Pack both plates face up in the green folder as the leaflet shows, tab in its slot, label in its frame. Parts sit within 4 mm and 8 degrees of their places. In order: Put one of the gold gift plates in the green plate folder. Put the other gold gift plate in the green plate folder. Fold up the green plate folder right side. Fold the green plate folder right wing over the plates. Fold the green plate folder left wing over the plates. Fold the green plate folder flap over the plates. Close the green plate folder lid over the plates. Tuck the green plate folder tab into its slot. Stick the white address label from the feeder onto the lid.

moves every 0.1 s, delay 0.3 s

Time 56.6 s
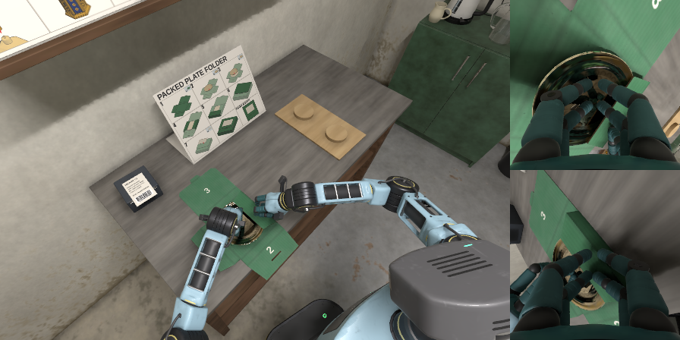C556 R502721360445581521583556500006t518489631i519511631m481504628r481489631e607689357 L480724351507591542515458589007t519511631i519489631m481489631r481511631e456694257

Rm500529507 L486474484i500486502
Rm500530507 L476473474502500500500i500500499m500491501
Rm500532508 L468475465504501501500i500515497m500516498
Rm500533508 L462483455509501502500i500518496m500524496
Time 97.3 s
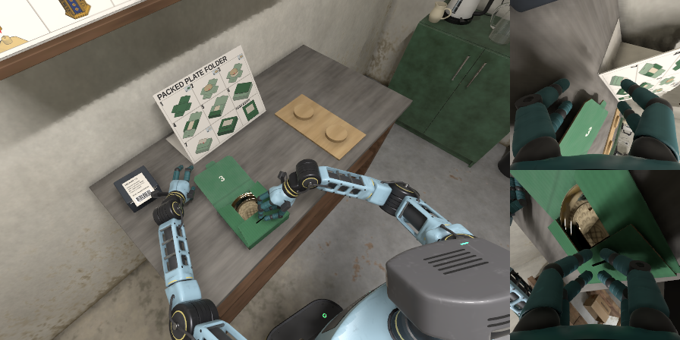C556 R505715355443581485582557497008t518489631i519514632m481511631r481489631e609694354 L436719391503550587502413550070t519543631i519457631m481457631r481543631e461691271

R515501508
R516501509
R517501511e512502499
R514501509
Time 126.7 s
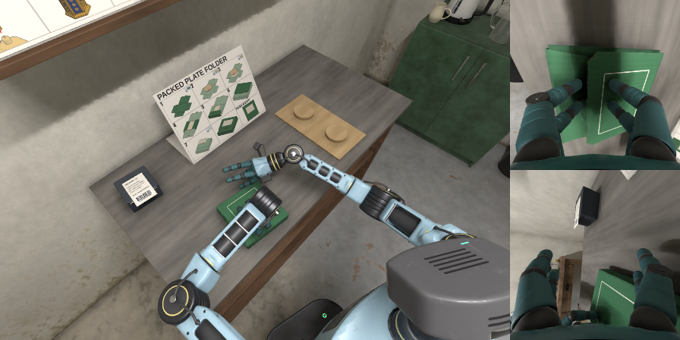C556 R480707383408535480526590536111t518433631i519566631m481567631r481434631e594694351 L495718349482596521437473573036t519527631i519474630m481474630r481527631e458675278

hold
Rm500501500 L500502499498500499500
R501500498 L499501500496500497500
L498501501496500497500i500493501m500493501
R502500497 L498501501497500497500
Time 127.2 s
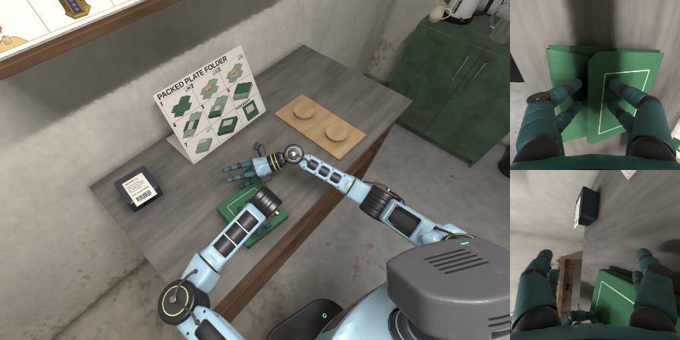C556 R480707383408535480526590536111t518433631i519566631m481566631r481434631e593694351 L495718349483596521437473573036t519527631i519474631m481474631r481527631e458675278

Rm500501500 L498501501
R502500496m500501500 L499501501m500496501
L499501501499500500500i500497501
L499501501i500498501m500499501
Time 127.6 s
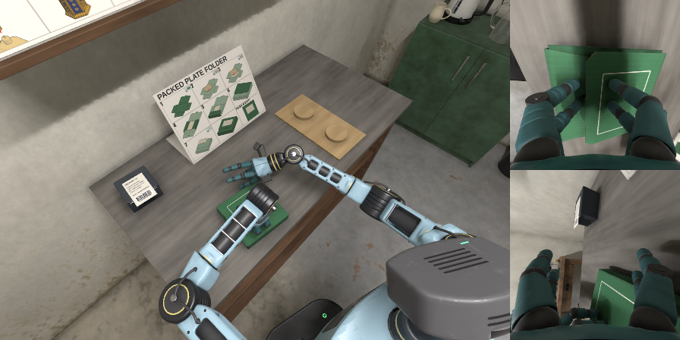C556 R480707383408535480526590536111t518433631i519566631m481566631r481434631e594694351 L495718350486598517436478574039t519527631i519471631m481471631r481527631e459674278

R501500498 L498501502i500500501
Li500501500m500501500
Li500502500m500502500
Rm500503499 Li500503499m500504499
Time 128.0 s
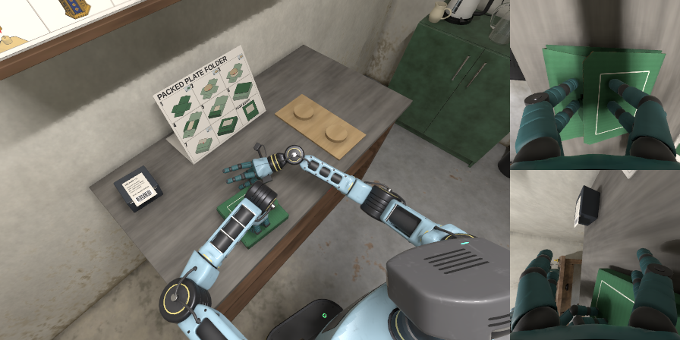C556 R480707383408535480526589536111t518433631i519566631m481565632r481434631e594695351 L494717350486598516436479574041t519527631i519469632m481469632r481527631e459674279

Li500503499m500505499
Li500503499m500506499
Rm500503498 Lm500507499
Lm500508500
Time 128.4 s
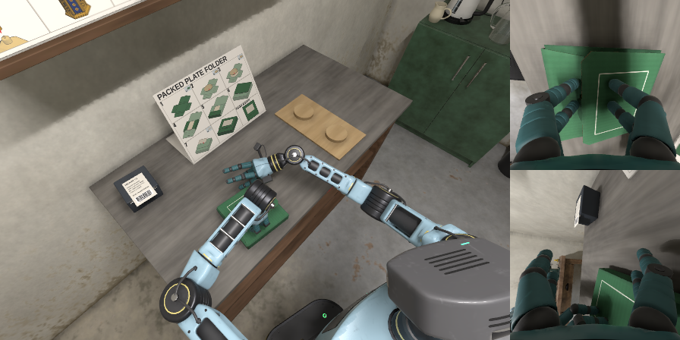C556 R480707383408535480526590536111t518433631i519566631m481565632r481434631e594695351 L494717350487598515436480574040t519527631i519471632m481468632r481527631e459674279

Rm500504498 Lm500508500
Lt500497499i500505499m500506499r500496499
Lt500494499i500509498m500509498r500492499
Rm500505498 Lt500495499
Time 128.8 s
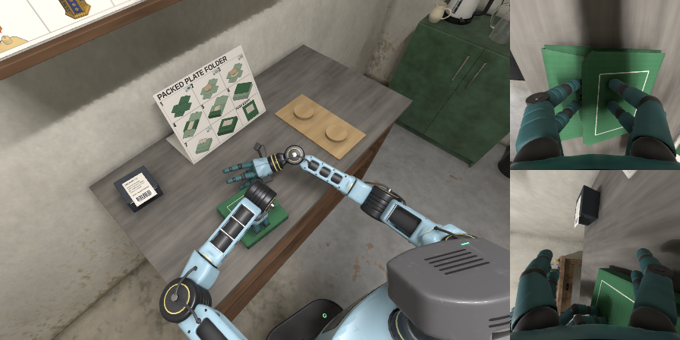C556 R480707382408535480526590536111t518433631i519566631m481564632r481434631e594695351 L494717350487598515436480574038t519527631i519473631m481470631r481527631e459674279

L499501501500500500500t500496499i500506499r500494499
L498502501499500499500t500498500i500503500m500506499r500497500
Rm500505498 Lt500500501i500502500m500504500r500499500
L498502502498500499500i500501500
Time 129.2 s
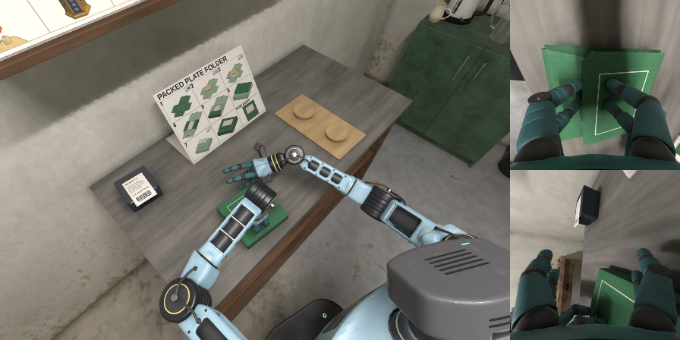C556 R480707382408534480526590536111t518433631i519566631m481565631r481434631e594695351 L494717350486598516436479574031t519524630i519477630m481471631r481523630e459674279

Lt500502501i500501500m500503500r500501501
Lm500503500
Rm500506498 Li500500499m500503500r500502501
Lm500502499
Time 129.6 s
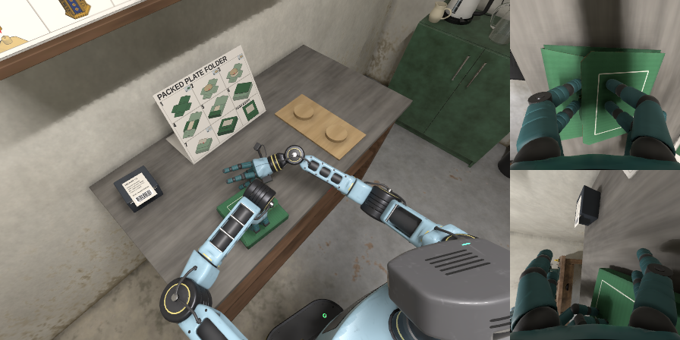C556 R480707382408534480526590536111t518433631i519566631m481565631r481434631e594695351 L494717351487598515436481575031t519523630i519475631m481470631r481523630e459674279

Lt500502500r500503500
Rm500505497 Li500501500
hold
Lt500500501i500502500m500504500r500501500
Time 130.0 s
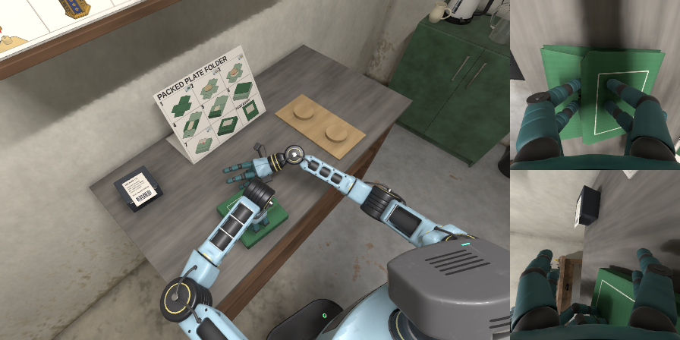C556 R480707382408534480526590536111t518433631i519566631m481566632r481434631e594695351 L494717351488598514436481575034t519524631i519474631m481469631r481523630e459674279

L500502499501499501500t500499500i500504499m500506500r500498500
L500502499503498502500
L500502499503497502500i500503500m500505500r500499500
Rm500506497 L499501499503496502500i500502500m500504500
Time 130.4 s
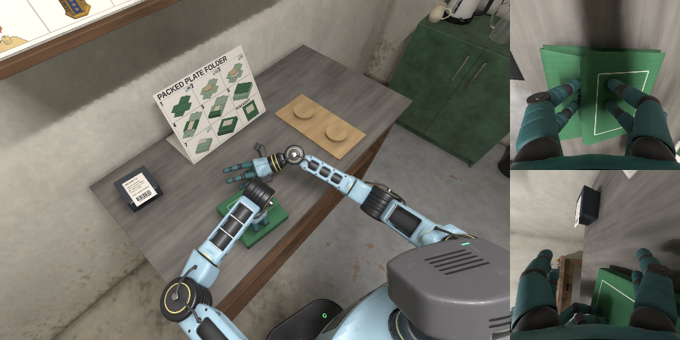C556 R480707382408534480526590536111t518433631i519566631m481565631r481434631e594695351 L494717351488598514436481575034t519525631i519474631m481468631r481525630e459674279

L499501499501495502500t500500501i500501500m500503500r500501500
L499501499501495502500t500501500i500499500r500502500
Rm500507497 L499501500500496501500t500502500i500497500m500505500r500503501
Lt500502500m500506500
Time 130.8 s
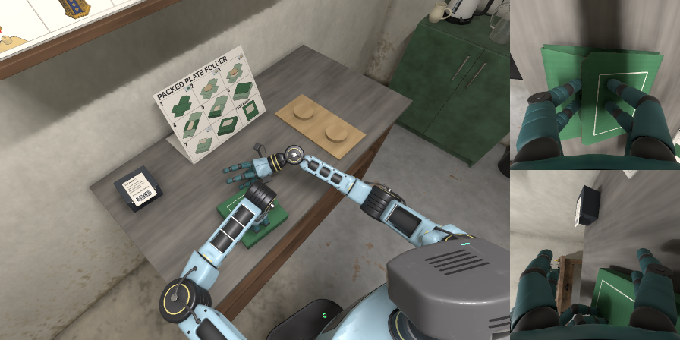C556 R480707382408534480526590536111t518433631i519566631m481565631r481434631e594695351 L494717351486598517435478572032t519524631i519476631m481469631r481523630e459674279

Li500499500m500507500
Lm500508500
Lm500509500
Rm500507498 L499502500501499501500m500510500
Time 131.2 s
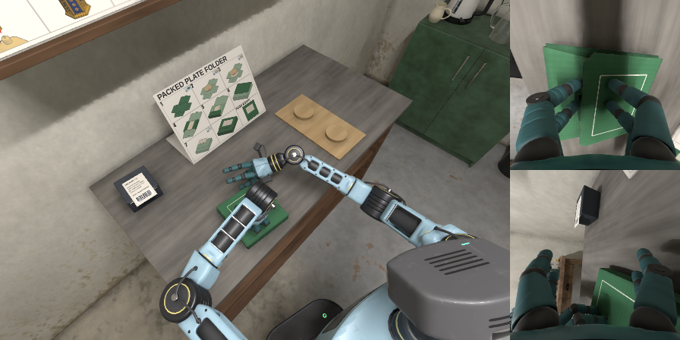C556 R480707382408534480526590536111t518433631i519566631m481565631r481434631e594695351 L493717350485598516432478570037t519526631i519473631m481469631r481526631e459674279

hold
Lm500510499
Lm500510499
Lm500511499
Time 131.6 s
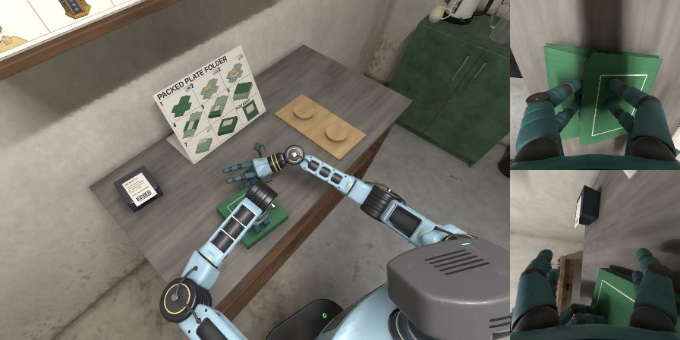C556 R480707382408534480526590536111t518433631i519566631m481566631r481434631e594695351 L494717350485598516432478570037t519526631i519474631m481470632r481526631e459674279

Rm500506497 Lm500511498
Lm500511498
hold
L499501500499500500500
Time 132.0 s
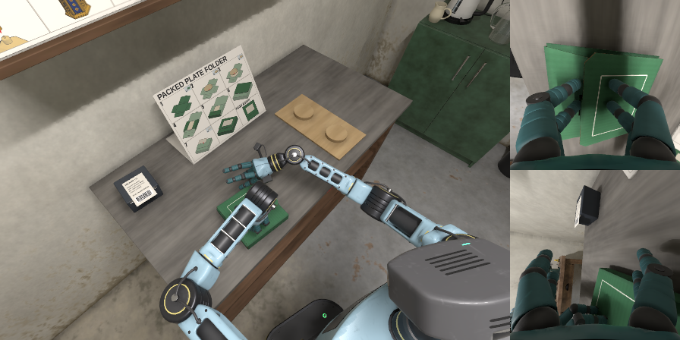C556 R480707382408534480526590536111t518433631i519566631m481567631r481434631e594695351 L494717350485597516432478570037t519526631i519474631m481472632r481526631e459674279

L499501500498500499500
L499502500498499498500m500510498
L499502500497499497500m500510498
L499503500497499497500
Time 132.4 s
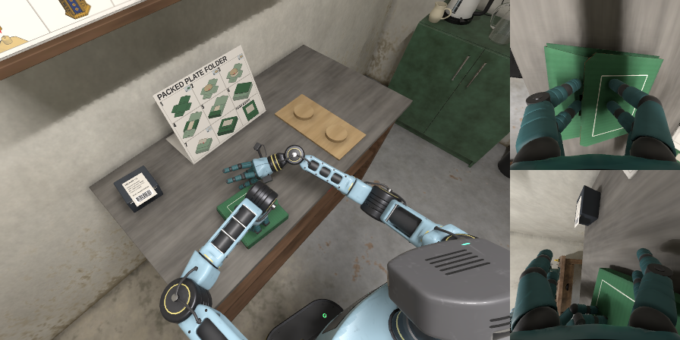C556 R480707382408534480526590536111t518433631i519566631m481566631r481434631e594695351 L494717350485598516432478570037t519527631i519474631m481473631r481526631e459674279

Rm500506496 L499503500496500496500
Lt500499500
Lm500511497
hold
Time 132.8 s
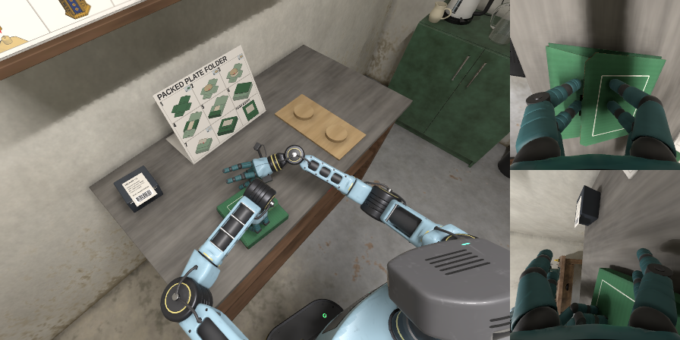C556 R480707382408534480526590536111t518433631i519566631m481566631r481434631e594695351 L494717350487598513431481570038t519527631i519474631m481473632r481527631e460674279

hold
Rm500507497
L500502499500499499500t500498501
L500501499
L500501499500499500500
L500501499
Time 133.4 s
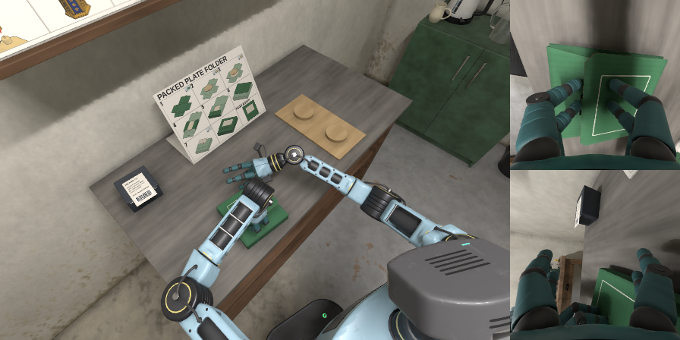C556 R480707382408534480526590536111t518433631i519566631m481565631r481434631e594695351 L494717350488599512431484571038t519527631i519474631m481473632r481527631e460674280

L500502498t500497500
Rm500507498 Lm500510497
L500502498t500496499
Rm500507498 L501502498
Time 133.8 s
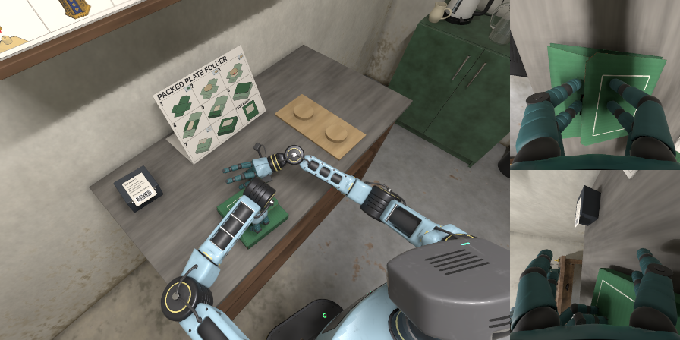C556 R480707382408534480526590536111t518433631i519566631m481566631r481434631e594695351 L494717350487598512431483570038t518528632i519474631m481474631r481527631e460674280

L501502498499500498500t500495499
L501502498
L501502498t500494499m500508498
Rm500506497 L501503497
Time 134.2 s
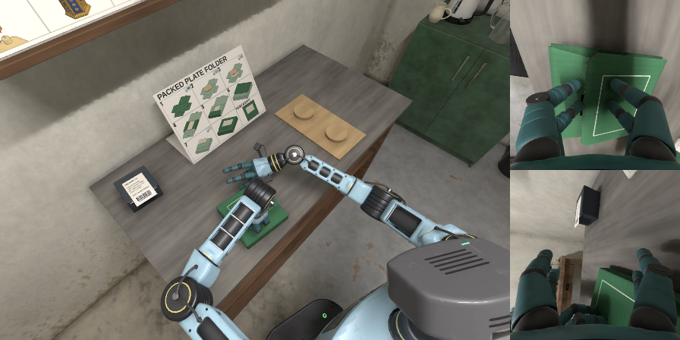C556 R480707382408535480526590536111t518433631i519566631m481567631r481434631e594695351 L494717350487598512431482570039t518529631i519474631m481475631r481527631e460674280

Lt500493499
Lm500507498r500498500
Rm500506497
Lt501492498m500506498
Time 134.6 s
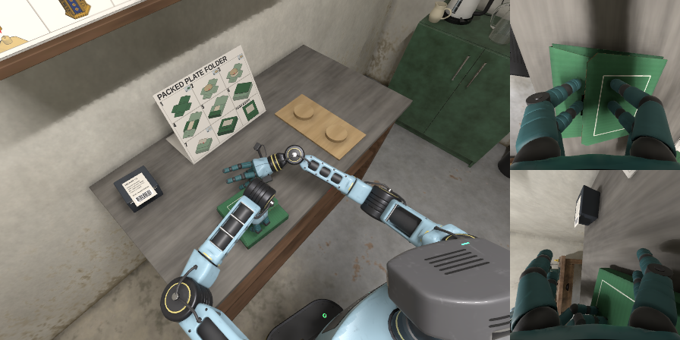C556 R480707382408535480526590536111t518433631i519566631m481567631r481434631e594695351 L494717349488599512431483571039t518529631i519474631m481475631r481528631e460674280

Rm500506497 Lr500497499
Lt501491498m500505498
Rm500506497 Lm500505499
Lt500493499m500504499
L500502498500499500500t500493500
L500502499501499501500m500504500r500498500
L500503499502499501500r500499500
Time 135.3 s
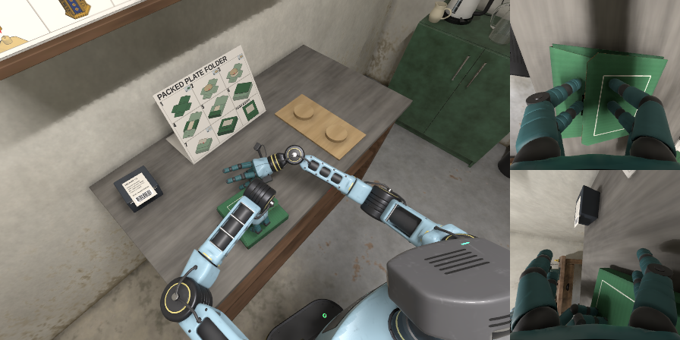C556 R480707382408535480526590536111t518433631i519566631m481566631r481434631e594695351 L494717349488599512431483571037t519526630i519474631m481475630r481527631e459674279

L500503500502500502500t500494499m500503499r500501500
L500503499502500502500t499494499m500503499
Rm500506497 L500503499503500502500t499495499
L500502499503499502500
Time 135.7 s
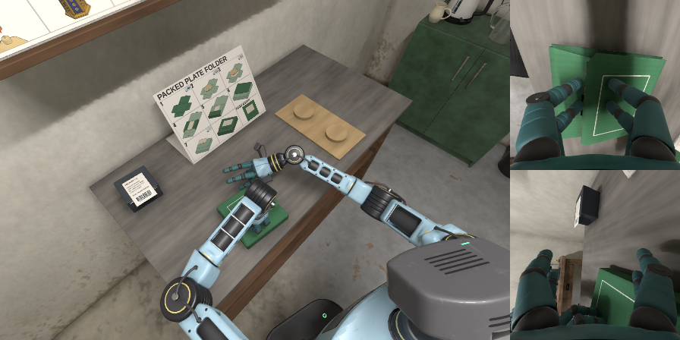C556 R480707382408535480526590536111t518433631i519566631m481566631r481434631e594695351 L494717349486598513431481570036t519526631i519474631m481475631r481525631e459674279

L500502499503499502500
Lt500497499m500503500
L500502500501500501500t500498500
Lt501500500
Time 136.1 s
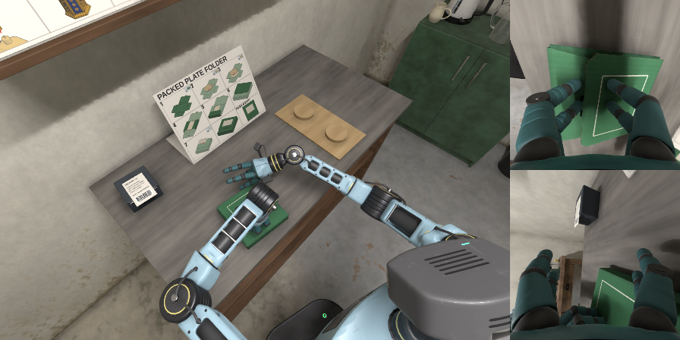C556 R480707382408535480526590536111t518433631i519566631m481566631r481434631e594695351 L494717349484597516432477570034t518524631i519474631m481474631r481526631e459674279

Lt500501500
L500502500t500502501
Lt500503501i500499501m500502501
Lt500503501
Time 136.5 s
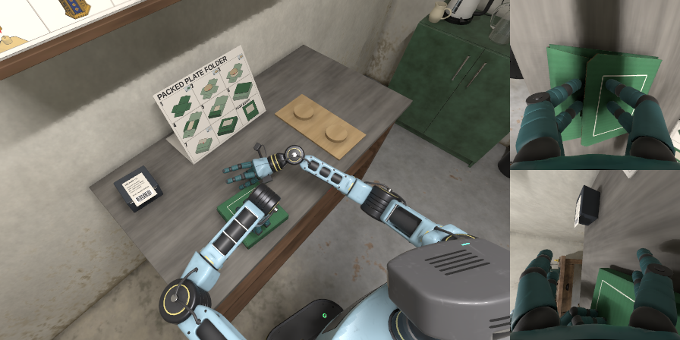C556 R480707382408535480526590536111t518433631i519566631m481566631r481434631e594695351 L494717349482597518432475569032t518522630i519474631m481474631r481526631e459674279

Rm500505497 Lt500503500
hold
Lm500501500
Rm500506497
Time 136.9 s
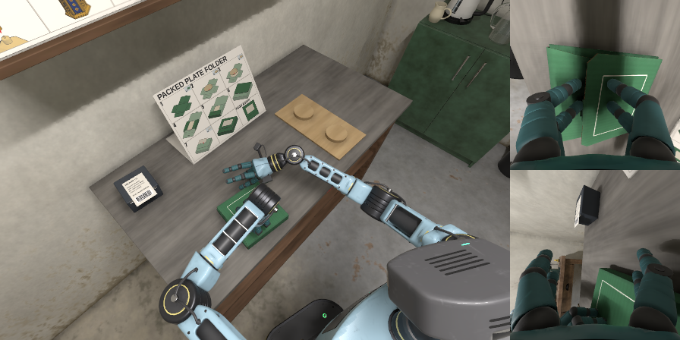C556 R480707382408535480526590536111t518433631i519566631m481566631r481434631e594695351 L494717349483597518432475569035t518525631i519474631m481475631r481526631e459674279

L501502499
hold
Rm500507498 Lm500501500
Li500498500
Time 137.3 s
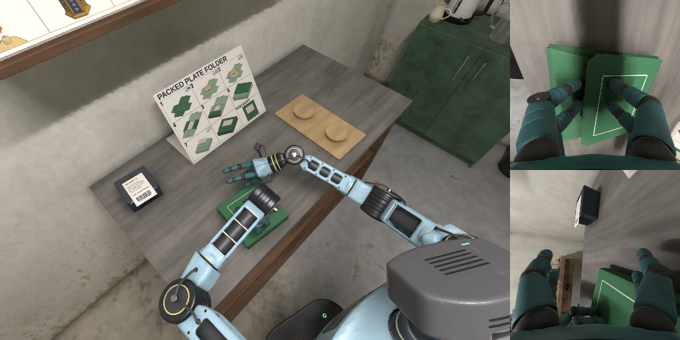C556 R480707382408535480526590536111t518433631i519566631m481565631r481434631e594695351 L494717349483597518432475569037t518527631i519474631m481474631r481526631e459674279

Lm500499500
hold
Li500497500
hold
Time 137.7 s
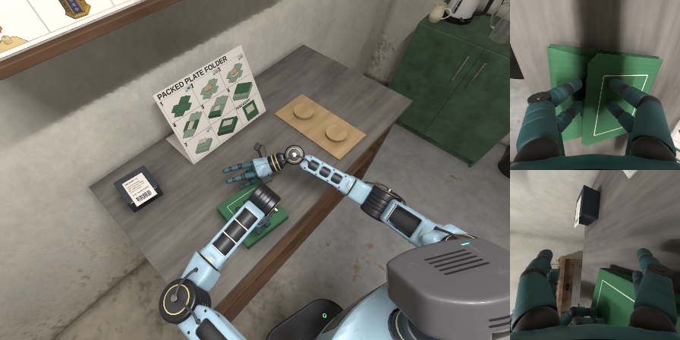C556 R480707382408535480526590536111t518433631i519566631m481566631r481434631e594695351 L494717349483597518432475569036t518527631i519475631m481475631r481526631e459674279

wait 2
L500502499499500500500
L500502499498500498500i500497501m500499501
L500503500497500497500
L500503500496499496500m500498501
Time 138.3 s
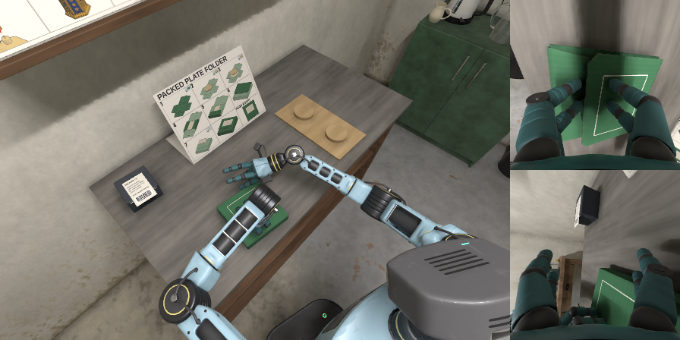C556 R480707382408535480526590536111t518433631i519566631m481567631r481434631e594695351 L494717349483597518432475569037t518527631i519474631m481474631r481526631e459674278

L500503500495500496500
hold
Rm500505498 L500502500498500498500
hold
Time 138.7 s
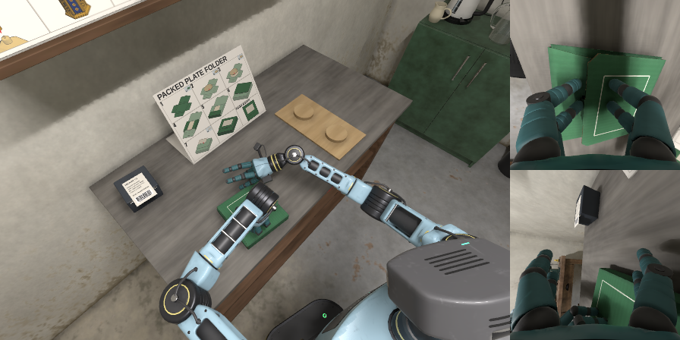C556 R480707382408535480526590536111t518433631i519566631m481566631r481434631e594695351 L494718349485598515432479570037t518527631i519474631m481474631r481526631e459675279

hold
Lm500498500
hold
L501503499499500499500i500499500
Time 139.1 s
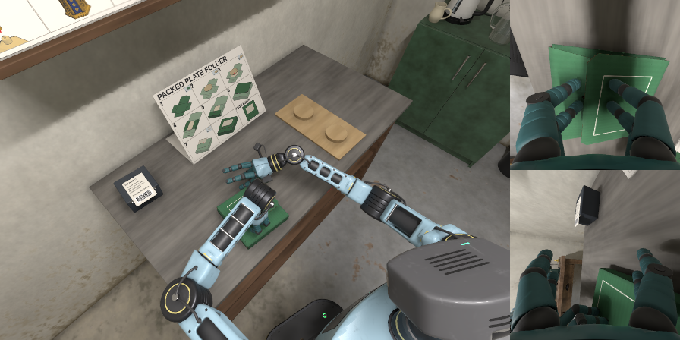C556 R480707382408535480526590536111t518433631i519566631m481567631r481434631e594695351 L494718349488598512431483570038t518527631i519473631m481474631r481526631e460675279

L500503499497500497500
Rm500504497 L500503499495500495500
L500504499493500493500t500499500i500499500
L500504499492500492500
L500504499492500491500m500498501
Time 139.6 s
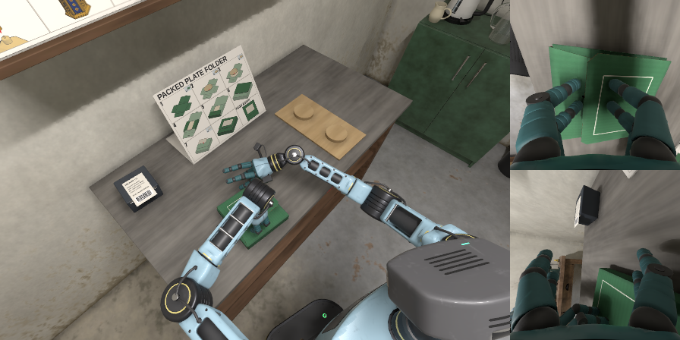C556 R480707382408535480526590536111t518433631i519566631m481567631r481434631e594695351 L494718349489599511431484570038t518527631i519473631m481473631r481526631e460675279

Rm500506498 L500504499492500491500
L501503499492500492500i500501500m500501500
L501504499493500492500
L501505499494500494500
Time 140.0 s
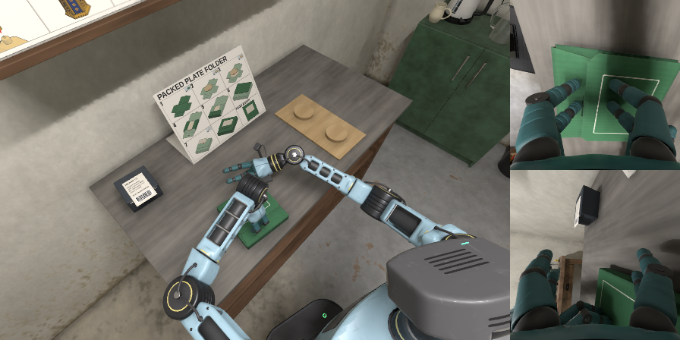C556 R480707382408535480526590536111t518433631i519566631m481565631r481434631e594695351 L494719349497600502430497571039t518527631i519472631m481472631r481526631e461675280

Lr500500501
hold
Lt501497501
Lr500501501
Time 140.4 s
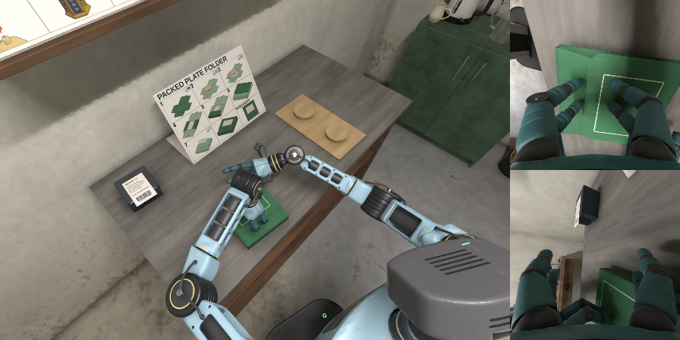C556 R480707382408535480526590536111t518433631i519566631m481566631r481434631e594695351 L494718349504600496430506571039t518528631i519473631m481473631r481526630e462675282

L501506498
Lt500497500
hold
L501506498t500496500
R498499502m500506498 L501503498501500501500
R497497504 L502500497504500504500
R496493505 L502497497508500508500r500502501
R496488504m500501499 L503495497510500510500
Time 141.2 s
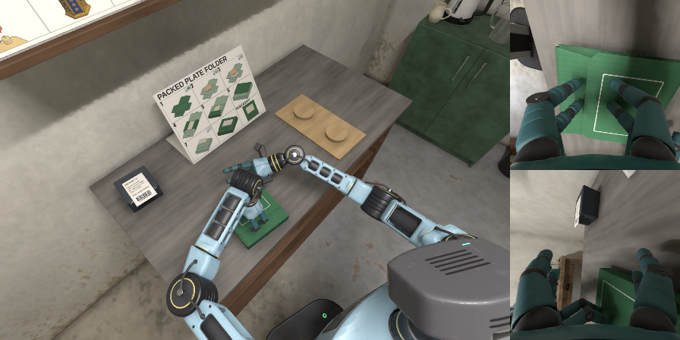C556 R481707382408535480526590536111t518433631i519566631m481566631r481434631e594695351 L494718349504600495430506571038t519527631i519473631m481473631r481526631e462675282

R498483502m500497501 L502494497509500508500t500501500r500501500
R499481500m500495502 Lt500502500
R500485500 Lt500503500r500499499
hold
